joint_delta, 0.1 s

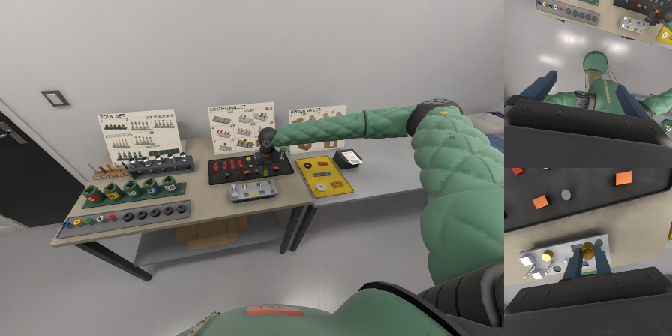R joints 87 45 -108 109 -100 71 -115, 712 -185 114, 0 0 -100, 1 -100 0, 23. L joints 161 54 -105 112 -34 113 -116, 419 262 870, 0 0 -100, 0 -100 0, 110. Torso joints 829. Base. Head -10 45. Camera 142 -14 741, 69 -12 -71, -17 -98 0

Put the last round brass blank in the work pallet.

R502475503533495510556477 B500500500
